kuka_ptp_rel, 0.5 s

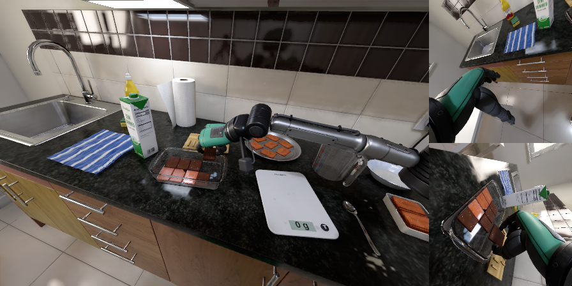R joints 94 66 -83 118 70 -46 -16, 548 -159 986, 49 -14 -86, 40 92 8, 23, tips 15 20 124, 15 74 125, 7 43 67, -10 41 59, -21 40 54. L joints -36 74 89 123 92 -97 17, 351 427 1137, 0 0 -100, -100 0 0, 96, tips 15 12 123, 21 -106 124, 4 -106 125, -13 -107 122, -28 -104 102. Torso joints 226. Base. Head -19 25. Camera 154 -29 1296, 79 -29 -55, -32 -95 5

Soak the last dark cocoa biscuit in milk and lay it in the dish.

R: PTP_REL {A1 -0.03, A2 -1.47, A3 0.00, A4 -0.77, A5 -1.20, A6 -0.62, A7 1.30}
R: GRIP(8.6)
L: PTP_REL {A1 -0.06, A2 0.04, A3 -0.10, A4 -0.18, A5 -0.05, A6 0.11, A7 -0.12}
